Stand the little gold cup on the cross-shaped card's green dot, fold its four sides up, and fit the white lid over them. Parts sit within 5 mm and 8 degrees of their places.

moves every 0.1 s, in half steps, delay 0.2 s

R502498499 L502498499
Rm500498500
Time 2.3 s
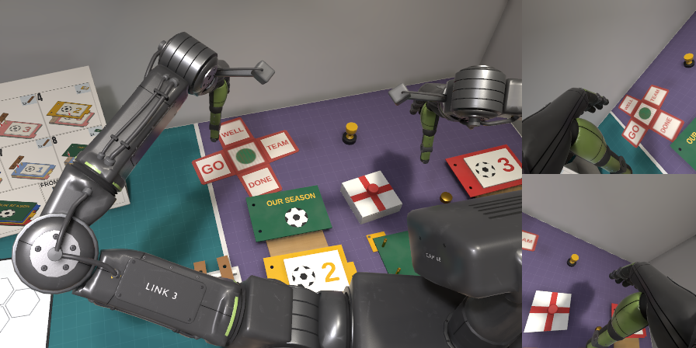C552 R568668402500600499508501600096t515488623i521606624m504606625r487607622l472604602e643631367 L476660407500600499492499400096t515512623i521394624m504394625r487393622l472396602e435631321

Ri498500500m500481499r500489501l500498501
Ri496500500m500456485r500458494l502476507
Ri495500500m502445462r502437467l506446496
Rm502458456r503449447l507439468
Ri498500500m502482469r502476456l505461455
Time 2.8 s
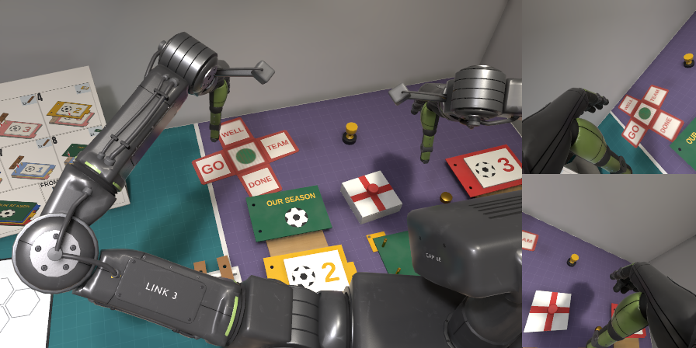C552 R568668402500600499508501600086t515488623i518605624m504573618r487578620l473590608e643631367 L476660407500600499492499400096t515512623i521394624m504394625r487393622l472396602e435631321

Rr501496479l501489465
Rm500499494l500501483
Rm500500495r500500498
Rr500501496l501500497 Lm500502500
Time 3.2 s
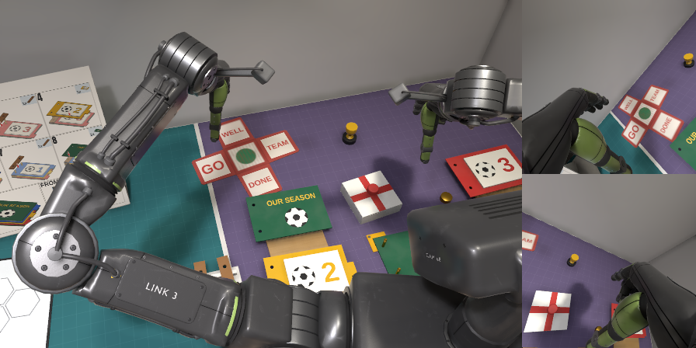C552 R568668402500600499508501600072t515488623i516605624m506544579r490539570l478539564e643631367 L476660407500600499492499400096t515512623i521394624m504394625r487393622l472396602e435631321

Li498500500m500519499r500511501l500502501
Rr500500498 Li496500500m500544485r500542494l502524507
Rr500500499 Li495500500m501555462r502564467l506554496
Lm502541456r503551448l507561468
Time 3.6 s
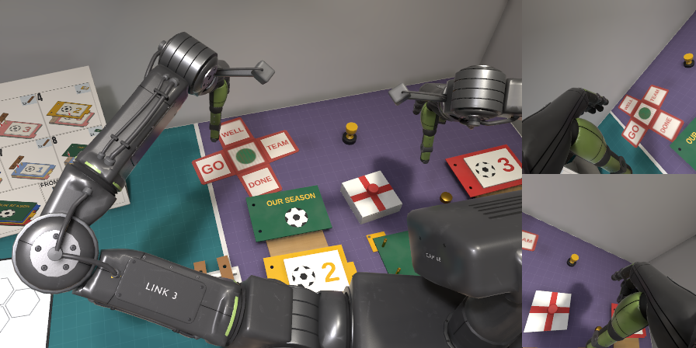C552 R568668402500600499508501600072t515488623i516605624m506544574r490540567l479539560e643631367 L476660407500600499492499400096t515512623i520394624m504406625r487400622l472398603e435631321

Li498500500r502524456l505539455
Lm501504487r501504479l501511465
Lm501501493l500499483
Rt500501500i500499500 Lr500500498
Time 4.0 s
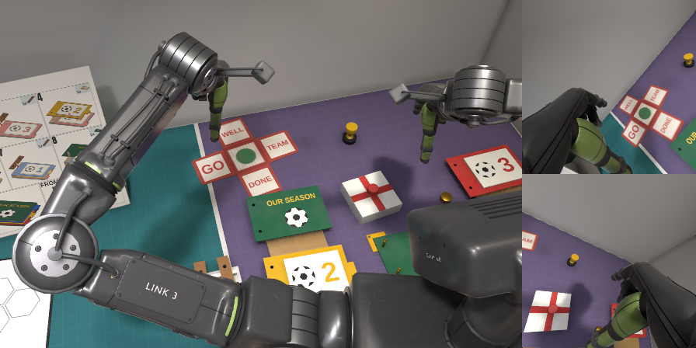C552 R568668402500600499508501600072t515488623i516605624m506544574r490540566l479539560e643631367 L476660407500600499492499400071t515512623i516396624m506456580r490460572l479462570e435631321

R502496499t500512501i500489501 L502494499r500499496l501500497
R502492499t500512501i500488501 L502490499r500499496
R500492498t500515501i500485501 Lr500500498
Rt500513500i500486500 Lr500500499
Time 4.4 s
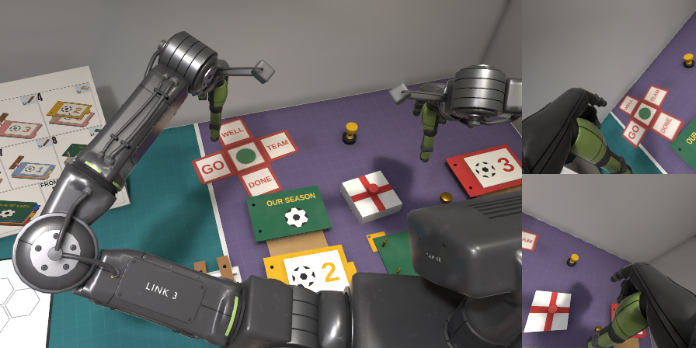C552 R568668402500600499508501600062t515494624i516598625m506544574r490540566l479539560e643631367 L476659407500600499492499400072t515512623i516395624m507457575r490460568l479461560e435631321

Rt500513500i500487500
R502498499t500513500i500489500
Rt500509500i500492500m500500499r500500499l500500499
Rt500503500i500496500m501500500
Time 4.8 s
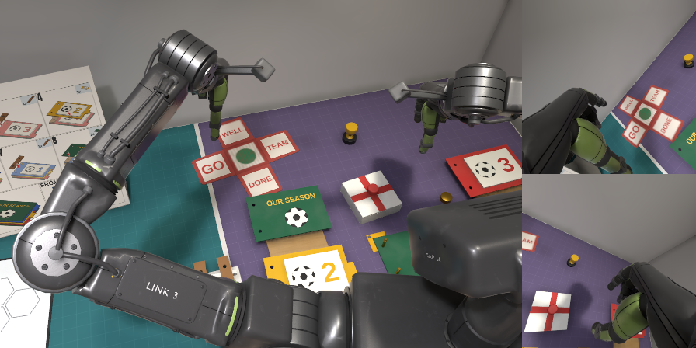C552 R568667402500600499508501600037t515511624i516581625m506544574r490540566l479539560e643630367 L476659407500600499492499400072t515512623i516395624m507457575r490460567l479461560e435631321

Rt500502500 L503496497
R505496497t500508499i500490499m500500499r500500499l500500499 L503494497
Rt500499500i499500500m499500500r500500501l500500501
Rt500499500r500500501l500500501
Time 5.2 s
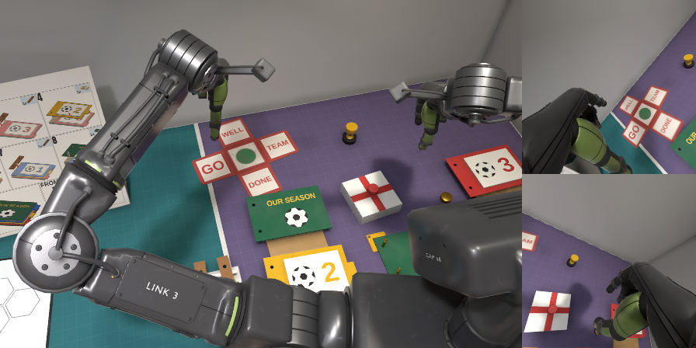C552 R568667402500600499508501600028t515517624i516576625m507544574r490540566l479539559e643630367 L476659407500600499492499400072t515512623i516395624m507457575r490460567l479461560e435631321

Rm500500501
hold
Ri500501500
L501498496
L495500495500498500500
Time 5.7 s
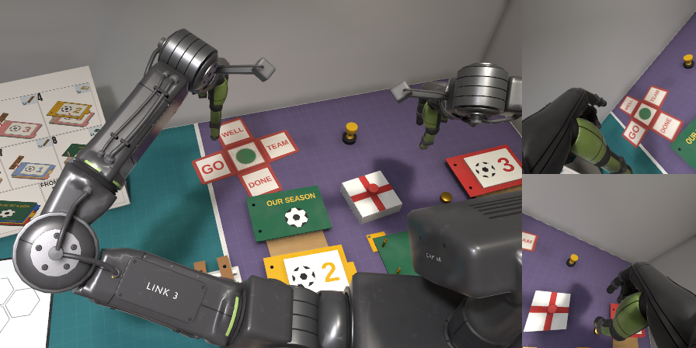C552 R568667402500600499508501600027t515518624i515576625m506544574r490540566l479539560e643630367 L476658407500600499492499400072t515512623i516395624m507457575r490460567l479461560e435630321

L489502493500496498500
L484504492501494496500e493512488
L480506491501492496500e492514483
L476508488501492494500e488522482
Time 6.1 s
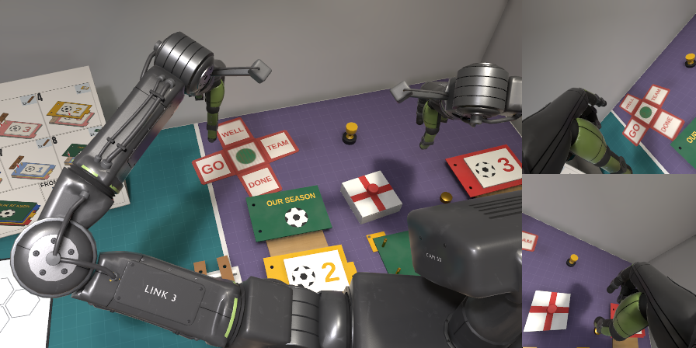C552 R568667402500600499508501600028t515518624i515576625m506544574r490540566l479539560e643630367 L474659406501600499494500400072t515512623i516395624m507457575r490460567l479461560e434632321

L472512487500492494500e486530482
L472516487500490494500e486534484
L475522485498490491500e485540486
L481526487499492489500e485544488
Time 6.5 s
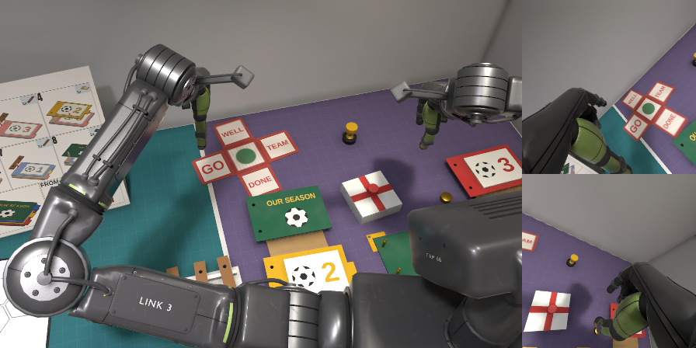C552 R568667402500600499508501600028t515517624i515576625m506544574r490540566l479539560e643630367 L469662404506600500500500400072t515512623i516395624m507457575r490460567l479461560e432637317

L486530488499494489500e486546490
L494532492499496489500e486552497
L501532496499496489500e489552503
L511534499497500489500e491552510
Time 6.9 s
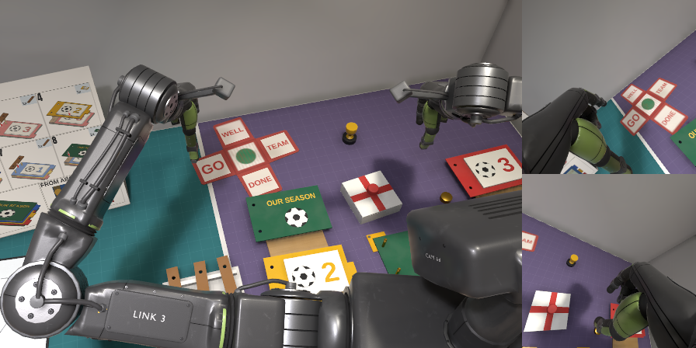C552 R568667402500600499508501600028t515517624i515576625m506544574r490540566l479539560e643630367 L465668402514599500506499400072t515512623i516395624m507457575r490460567l479461560e428646314

L522532502496502491500e493550519
L531530506498504493500e495548528
L541528508498508493500
L549522510497510495500e504544542
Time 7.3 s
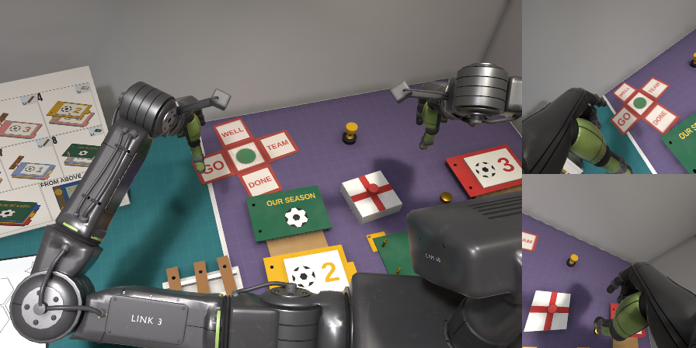C552 R568667402500600499508501600028t515517624i515576625m506544574r490540566l479539560e643630367 L468676402522598498505496400072t515512623i516395624m507457575r490460566l479461560e426658316

Re500494500 L555518512499512498500e507532547
Re499498498 L561510513502512500500e508520548
L565506512501514502500e511516552
L563500510503514505500e513506553
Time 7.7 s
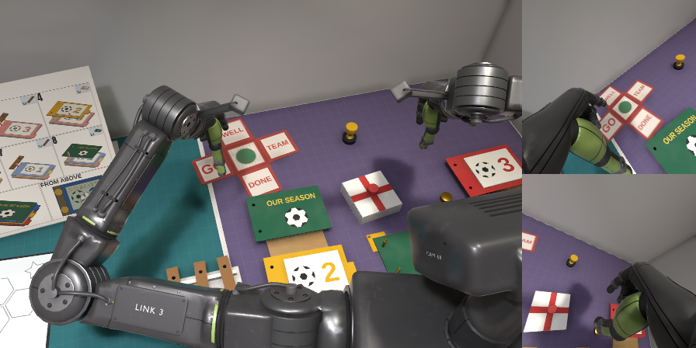C552 R568667402500600499508501600028t515517624i515576625m506544574r490540566l479539560e643630367 L479681404525597495497495400072t515512623i516395624m507457575r490460566l479461560e427667325

L562498508502514507500e514496551
L559494505503514511500e516490550
L555492504505514512500e517486546
Re500496500 L551490503505512512500e517482539
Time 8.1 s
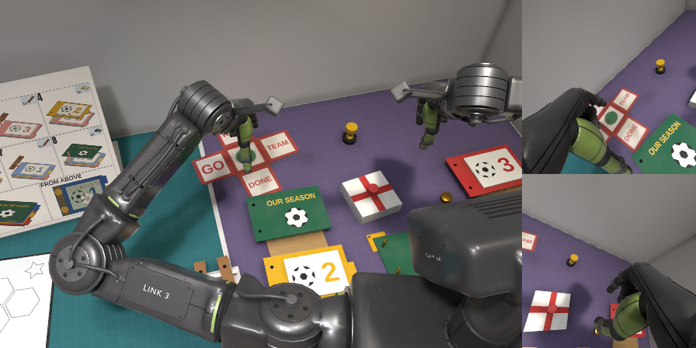C552 R568667402500600499508501600028t515517624i515576625m506544574r490540566l479539560e643630367 L493682407519598494487496401072t515512623i516395624m507457575r490460566l479461560e430669337

Re500500498 L546492499505510512500e516480535
Re500508502 L540490498505510512500e515478531
L533488498505508512500e514480526
L527490499503506511500e513478522
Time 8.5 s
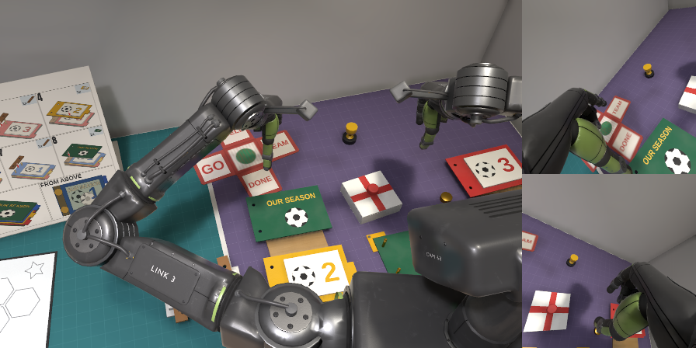C552 R568667402500600499508501600028t515517624i515576625m506544574r490540566l479539560e643629366 L502680407511599496479498402072t515512623i516395624m507457575r490460566l479461560e434665346

L521492499504504509500e511478515
L515492498504504507500
L511494497
L507496498501502502500
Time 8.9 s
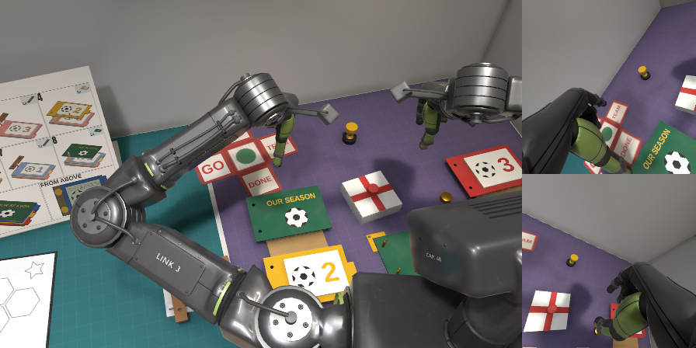C552 R568667402500600499508501600028t515517624i515576625m506544574r490540566l479539560e643630367 L508678408502600499474500403072t515512623i516395624m507457575r490460566l479461560e437660351

hold
hold
L503498497
hold
hold
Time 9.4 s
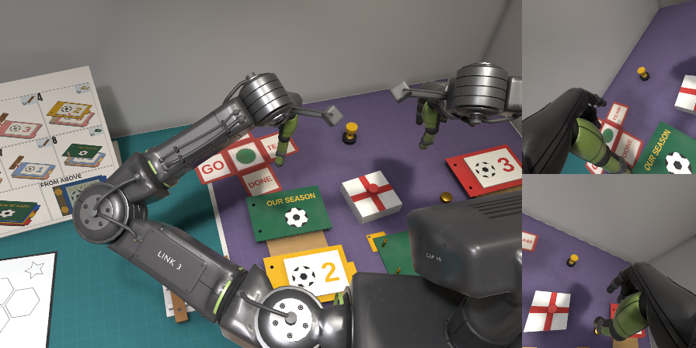C552 R568667402500600499508501600028t515517624i515576625m506544574r490540566l479539560e643630367 L508678408500600500473500404072t515512623i516395624m507457575r490460566l479461560e438659353

hold
R496506517500500508500
R486518540502498517500
R478530562502498525500
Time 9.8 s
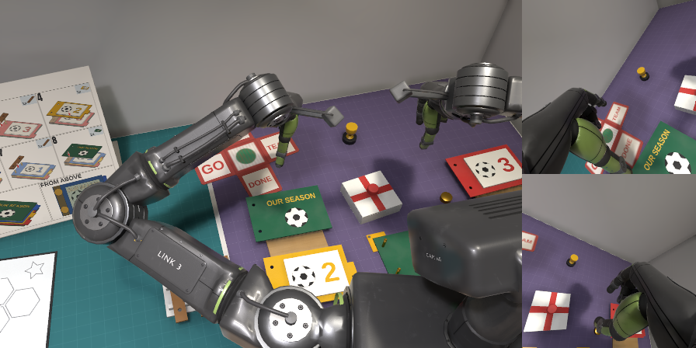C552 R568667402499600499508501600028t515517624i515576625m506544574r490540566l479539560e643630367 L509678407500600500473500404072t515512623i516395624m507457575r490460566l479461560e438659353

R474534578502498532500
R470538583504498534500
R470538583504498534500
R468538583504496534500
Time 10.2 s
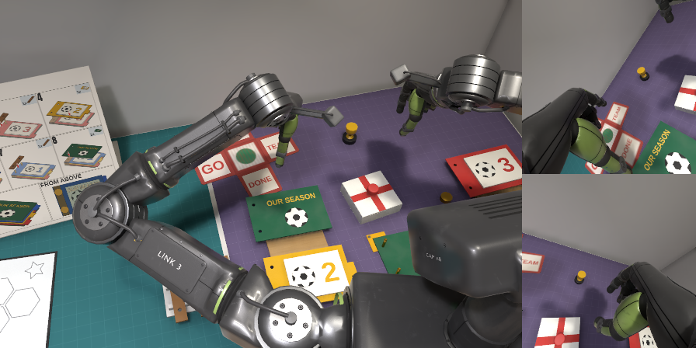C552 R562674417480598500506501600028t515517624i515576625m506544574r490540566l479539560e644639371 L509678408500600500473500404072t515512623i516395624m507457575r490460566l479461560e438659353

R468538583504496534500
R472538576503498536500
R477540566504498534500
R480550553504498524500
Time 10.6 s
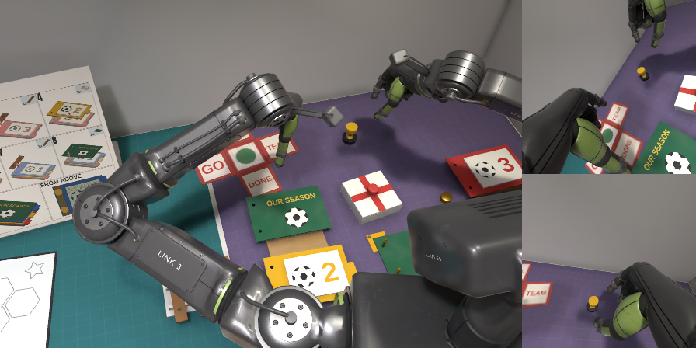C552 R554682436456590501503501600028t515517624i515576625m506544574r490540566l479539560e643653375 L509678407500600500473500404072t515512623i516395624m507457575r490460566l479461560e438659352

R484560539503500513500
R491560520
R497548505
R500526498
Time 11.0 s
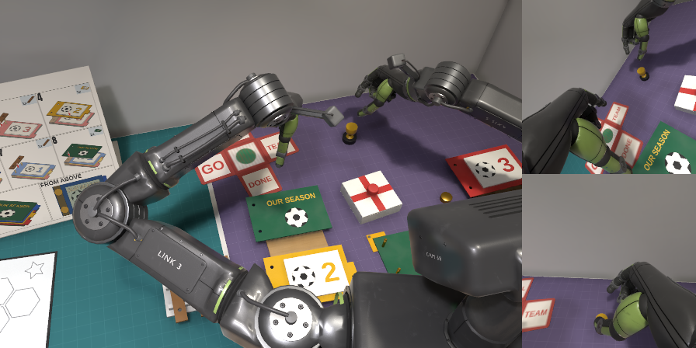C552 R549694447443582501503500600028t515517624i515576625m506544574r490540566l479539560e640665377 L509678407500600500473500404072t515512623i516395624m507457575r490460566l479461560e438659352

hold
hold
hold
hold
hold
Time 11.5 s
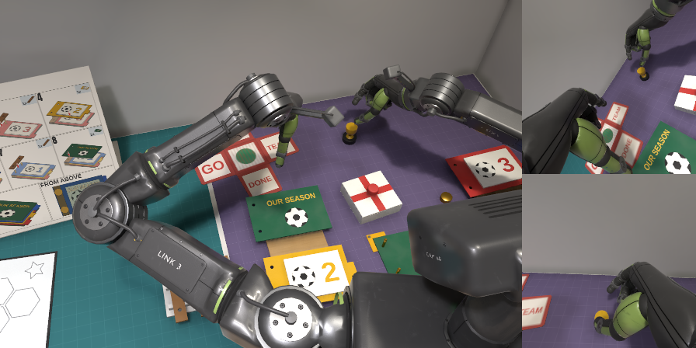C552 R549699447443582502503500600028t515517624i515576625m506544574r490540566l479539560e640668377 L509678407500600500473500404072t515512623i516395624m507457575r490460566l479461560e438659352

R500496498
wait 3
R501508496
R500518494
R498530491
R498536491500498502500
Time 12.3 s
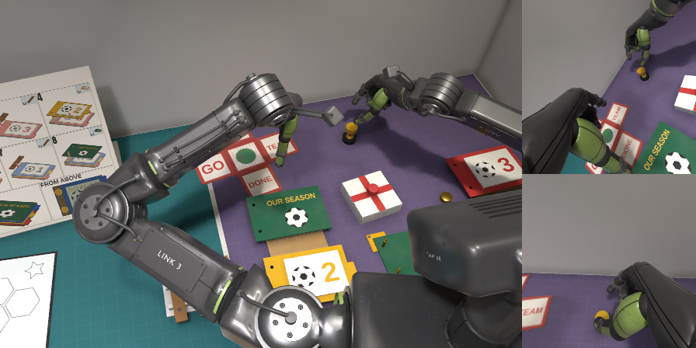C552 R549699447443582502503500600028t515517624i515576625m506544574r490540566l479539560e640669377 L509678407500600500473500404072t515512623i516395624m507457575r490460566l479461560e438659352

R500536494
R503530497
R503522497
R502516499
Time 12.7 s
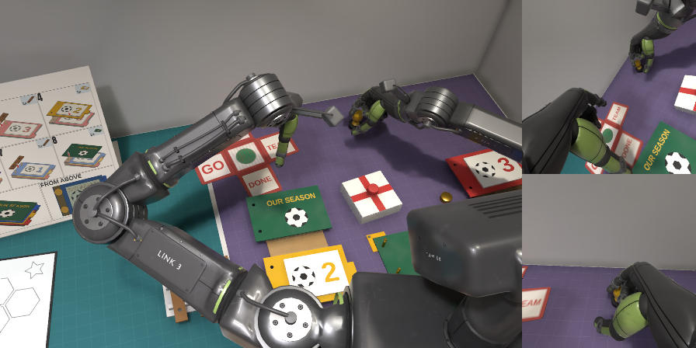C552 R548706446442582501502500600028t515517624i515576625m506544574r490540566l479539560e640673377 L509678407500600500473500404072t515512623i516395624m507457575r490460566l479461560e438659352

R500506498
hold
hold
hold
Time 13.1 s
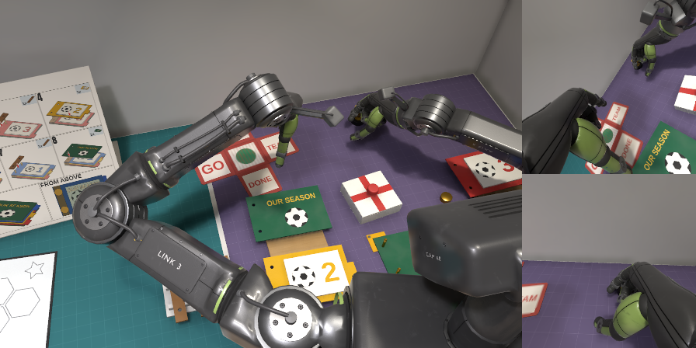C552 R548711446442582501502500600028t515517624i515576625m506544574r490540566l479539560e640675377 L509678407500600500473500404072t515512623i516395624m507457575r490460566l479461560e438659352

R502476499
R505456503
R516450525
R527458548
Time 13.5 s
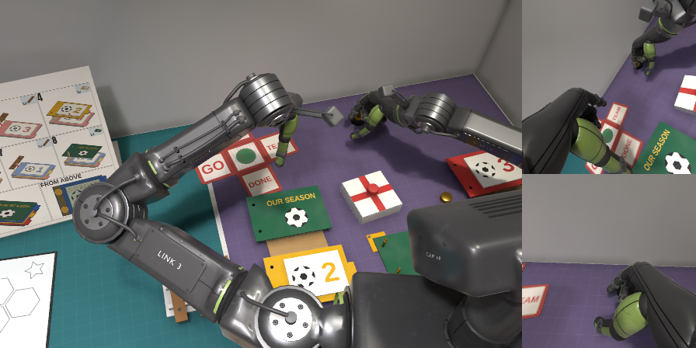C552 R548708446442581501502500600028t515517624i515576625m506544574r490540566l479539560e640674377 L509678407500600500473500404072t515512623i516395624m507457575r490460566l479461560e438659352

R536472563
R537488565500502498500
R533496556
R523496539
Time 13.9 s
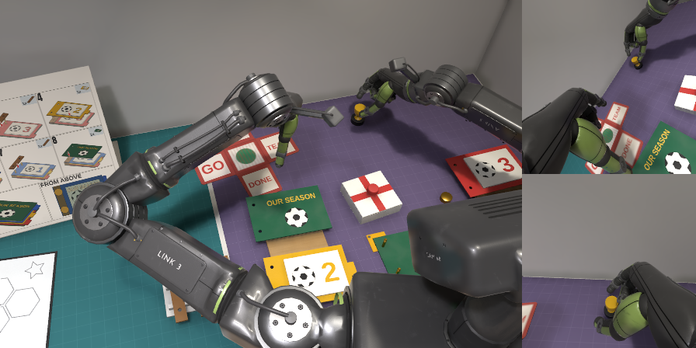C552 R554701457442582501502501600028t515517624i515576625m506544574r490540566l479539560e638670378 L509678407500600500473500404072t515512623i516395624m507457575r490460566l479461560e438659352

R515498520
R505498503502500500500
hold
R502498499
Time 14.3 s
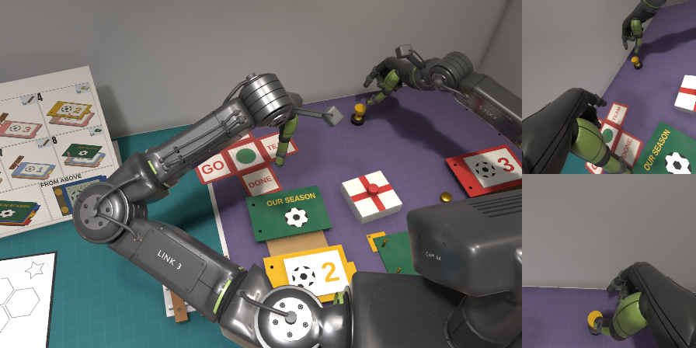C552 R558701465443582501503500600028t515517624i515576625m506544574r490540566l479539560e634670379 L509678407500600500473500404072t515512623i516395624m507457575r490460566l479461560e438659352

hold
hold
R496504493
R491512487
R489520485
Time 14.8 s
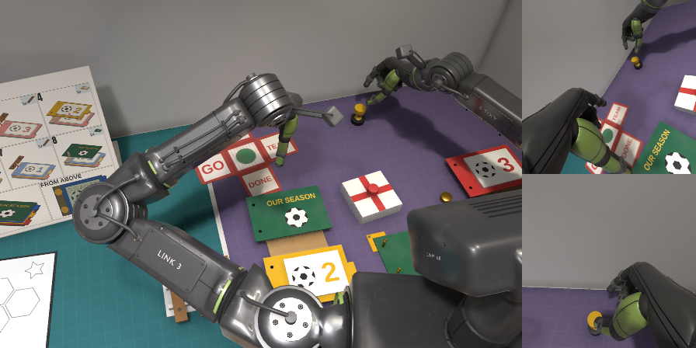C552 R558701465443582502503500600028t515517624i515576625m506544574r490540566l479539560e634670379 L509678407500600500473500404072t515512623i516395624m507457575r490460566l479461560e438659352

R488528482
R491530487
R498526493
R501520496
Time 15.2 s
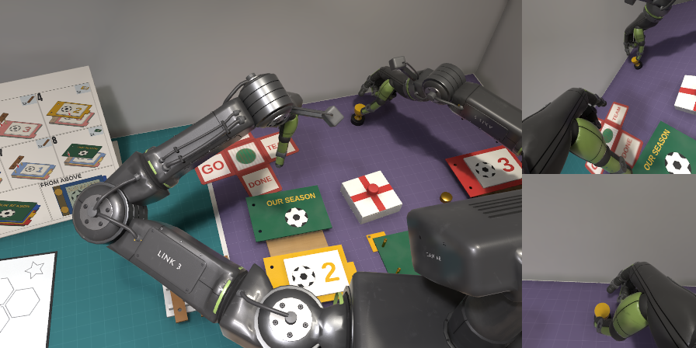C552 R555707462443582502503500600028t515517624i515576625m506544574r490540566l479539560e635672379 L509678407500600500473500404072t515512623i516395624m507457575r490460566l479461560e438659352

R500514498
R500506498
hold
hold
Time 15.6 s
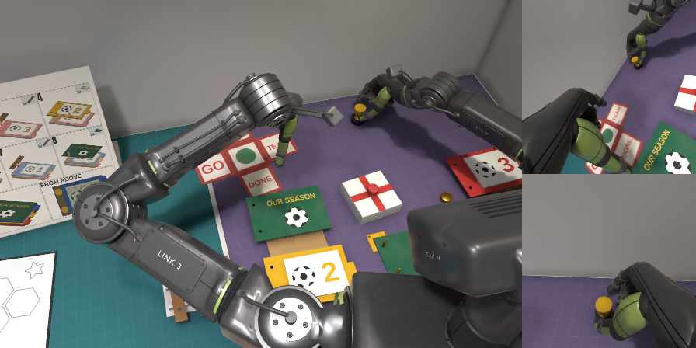C552 R555711461443582502503500600028t515517624i515576625m506544574r490540566l479539560e635675379 L509678407500600500473500404072t515512623i516395624m507457575r490460566l479461560e438659352

hold
Rt500512500i500488500
hold
Rt500512500i501488500
Rt500501500i500498500
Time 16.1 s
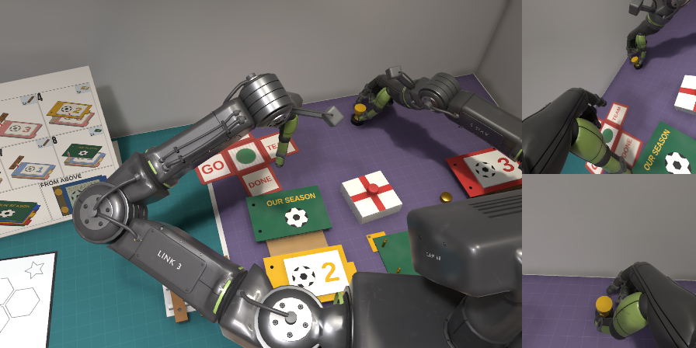C552 R555711461443582502503500600020t515523624i515571626m506544574r490540566l479539560e635675379 L509678407500600500473500404072t515512623i516395624m507457575r490460566l479461560e438659352

Rt501504498i501495498m500500498r500500498l500500499
Rt501507497i501492497m500500497r500500497l501500497
Rt501507498m500500497
Rt501508498i501492498m500500497r500500497l501501497
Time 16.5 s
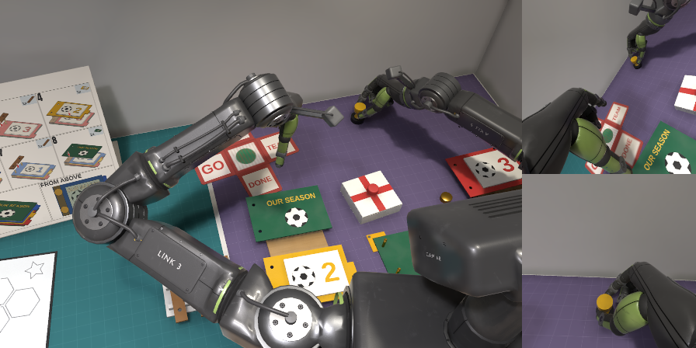C552 R555711461443582502503500600013t515527624i515565625m506544573r490540565l478539559e635675379 L509678407500600500473500404072t515512623i516395624m507457575r490460566l479461560e438659352

Rm500500497r500500497l501500497
Rm500500497r500500497
Rt500508499m500500497r500500497l500500498
R502486499 L496502507
R502466499m500500497r500501497l500500498 L484512521500502500500
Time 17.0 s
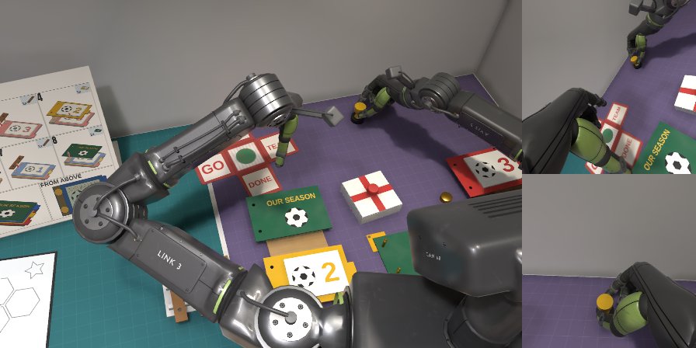C552 R555711461443582502503500600012t515527624i516565625m506544569r490540561l479539555e635675379 L509678407500600500473500404072t515512623i516395624m507457575r490460566l479461560e438659352

R502444499 L472522538500506500500
R500428498t501508498m500500497l500501498 L459530554500508500500
R500428498 L454534560500510500500
R502442499m500501498r499501499 L453536562500510500500
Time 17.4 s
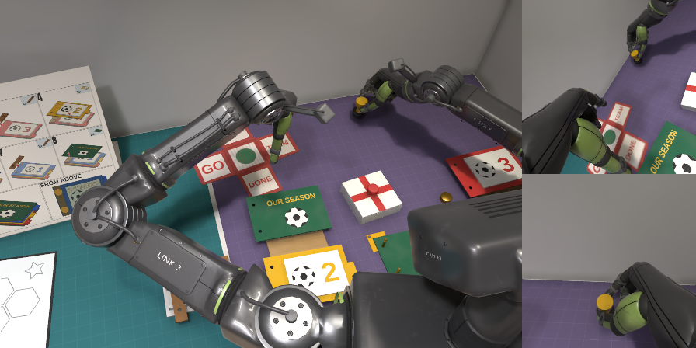C552 R555705461443582502503500600012t515528624i516565625m507544566r490540558l479540553e635672379 L505681412500600500470500404072t515512623i516395624m507457575r490460566l479461560e437661351

R502462499 L453536564500510502500e500510500
Rm500501499r500501499l500501499 L453536564501510502500
R503494497 L455538563502510500500
R503498497 L458546559500510500500
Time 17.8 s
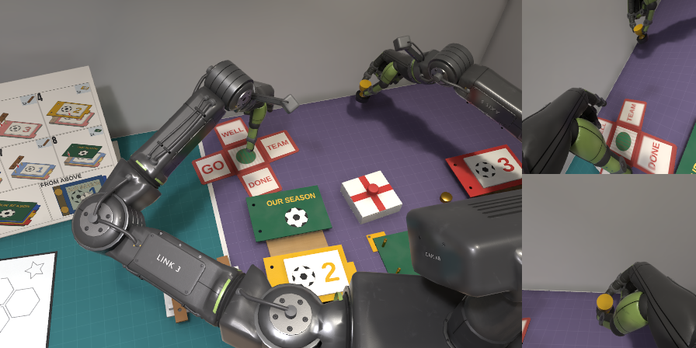C552 R555693461443582502503500600012t515528624i516565625m507545563r490541557l478541552e634665379 L495690427500600499463499407072t515512623i516395624m507457575r490460566l479461560e437665351

Rr499502499 L465556547502508500500
L476566529
L490564514
L499552504
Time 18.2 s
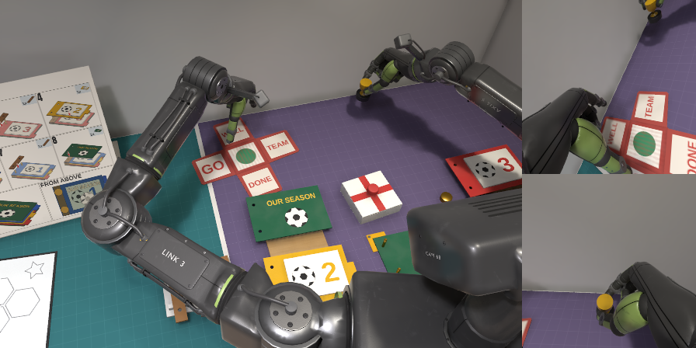C552 R555692461443582502503500600013t515528624i516565625m507545563r490542556l478542551e634665379 L485701440500600498457499410072t515512623i516394624m507457575r490460566l479461560e438668354

L500534498
L501512496
L503500497
hold
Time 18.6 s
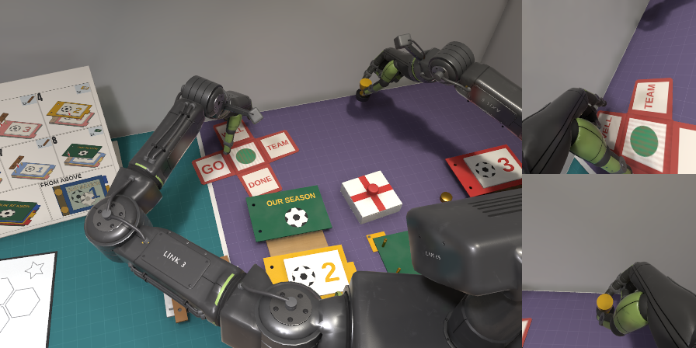C552 R555692461443582502503500600013t515528624i516565625m507545563r489543556l478542551e634665379 L484713442500600499456499410072t515512623i516394624m507457575r490460566l479461560e438672353

hold
L508504494500502500500
L519520484500504502500
L519526482
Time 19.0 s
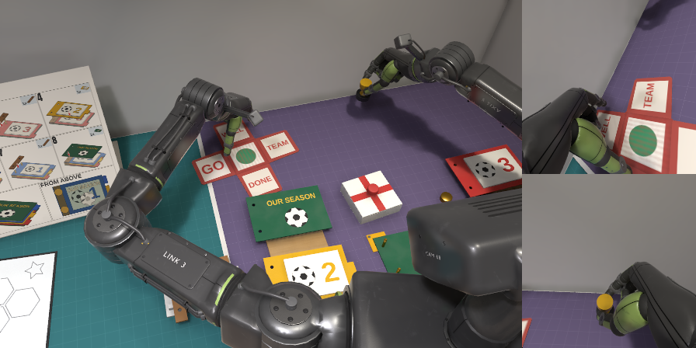C552 R555692461443582502503500600013t515528624i516565625m507545563r489543556l478542551e634665379 L484713442500600499456499410072t515512623i516394624m507457575r490460566l479461560e438672353

L511522490
L503516497
Rt502508498i500493499 L500512498
L500508498
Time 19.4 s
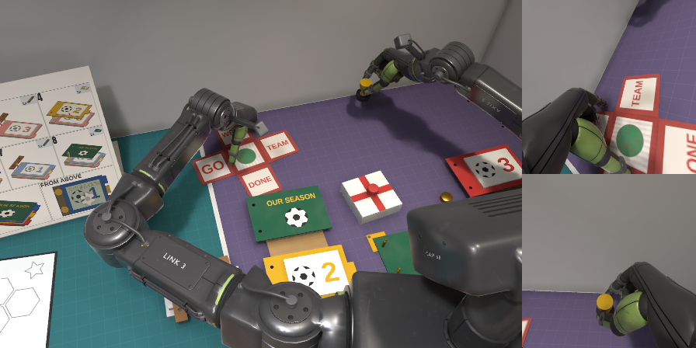C552 R555692461443582502503500600013t515528624i516565625m507545563r489543556l478542551e634665379 L487719439499600499455499411072t515512623i516394624m507457575r490460566l479461560e438674352

L502506499
hold
L500504498
hold
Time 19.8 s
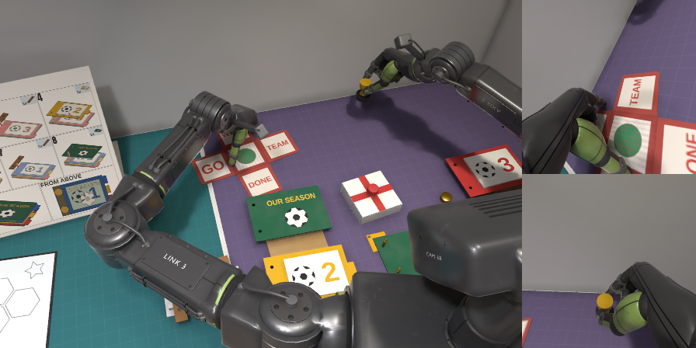C552 R555692461443582502503500600012t516528624i515566626m507545563r489543556l478542551e634665379 L487720439499600499455499411073t515513623i515394624m507457575r490460566l479461560e438674352

Lt501498501
hold
Rt500507499i501491498 L500504498500498500500
L502504499500494500500
L504502499500486500500
L505502497500480500500i499500500
L507502498500476500500t502497501i499500500
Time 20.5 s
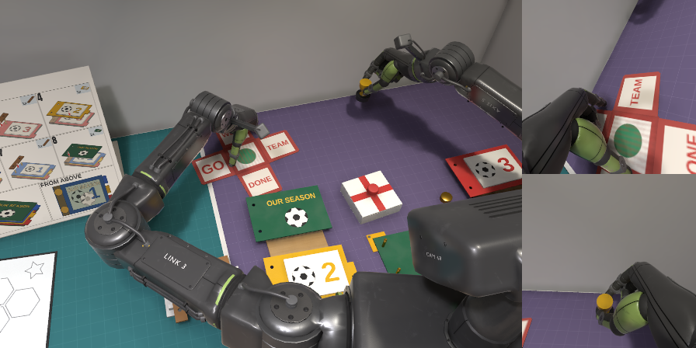C552 R555692461443582502503500600013t516528624i515565626m507545563r489543556l478542551e634665379 L487720439499600499456499410073t514513623i516394624m507457575r490460566l479461560e438674352

L506502500500472500500
L508502500500472500500t503497501i499500500
L509502498500472500500
L509504496500470500500t504497501
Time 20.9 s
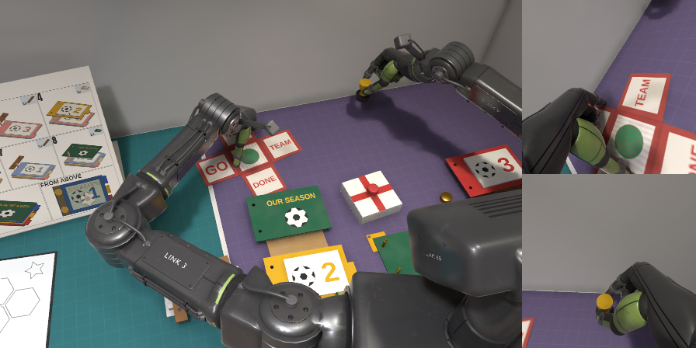C552 R555692461443582502503500600013t516528625i515565626m507545563r489543556l478542551e634665379 L488720439499600499472499404072t513513623i515394624m507457575r490460566l479461560e438674353

L507504496500470500500
L509502496500470500500t505498501
L511502497500470500500i499502500
L512504495502470500500t505498501
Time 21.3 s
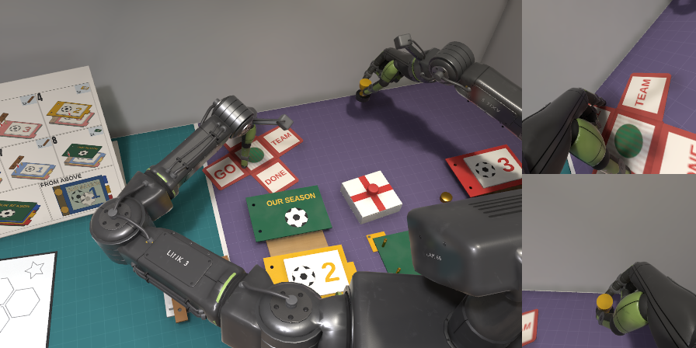C552 R555692461443582502503500600013t516528625i515565626m507545563r489543556l478542551e634665379 L489720439500600499493499400072t513512623i515393623m507457575r490460566l479461560e439675355

L512504493501470502500t505498501i500502501
L514502493500472502500
L514502495500474500500
L512504495500478500500
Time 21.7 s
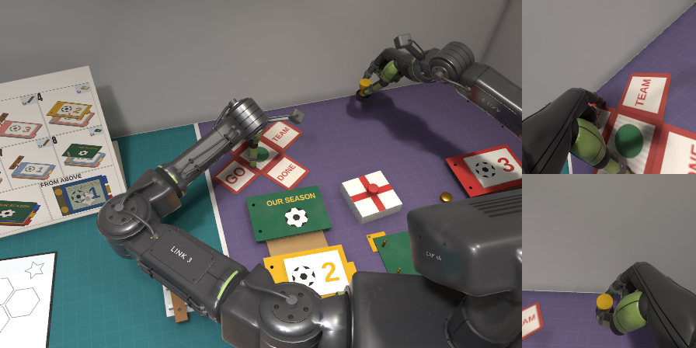C552 R555692461443582502503500600013t516528625i515565626m507545563r489543556l478542551e634665379 L491720439500600499515499401072t514513623i515394623m507457575r490460566l479461560e442676358

L510504494500482500500
Rt499508498 L507502496500488500500
hold
hold
